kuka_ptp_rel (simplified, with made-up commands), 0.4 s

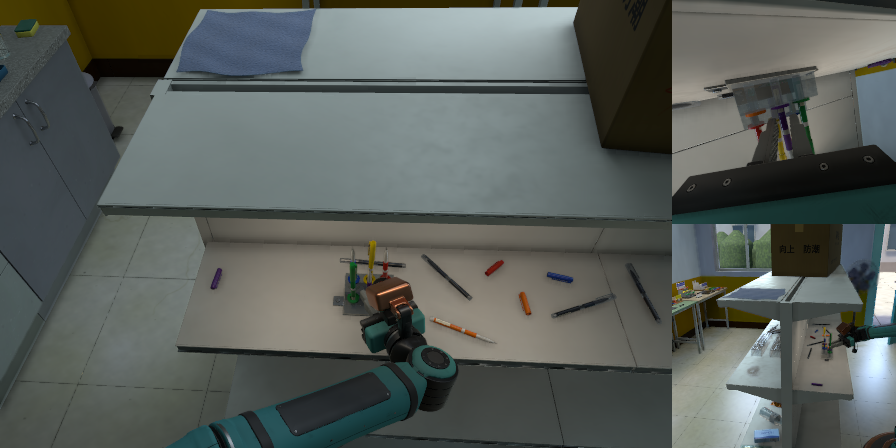R joints 24 -14 127 81 78 -111, 561 11 65, 52 83 -23, -85 53 0, 17. Base. Camera 69 -292 923, 53 41 -74, 58 -82 -4

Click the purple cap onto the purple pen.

PTP_REL {A1 2.04, A2 -1.58, A3 -0.80, A4 -5.75, A5 3.12, A6 2.35}
